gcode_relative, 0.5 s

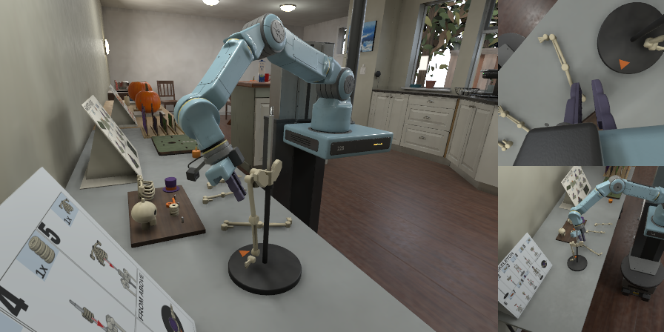R 387 -515 108, 30 42 -86, 84 -54 3, 15. Camera 931 -744 363, -86 40 -31, 41 91 2

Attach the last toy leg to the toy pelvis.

G91 G1 X-24.5 Y32.9 Z-60.8 A-3.7 B3.6 C5.2 S14.7
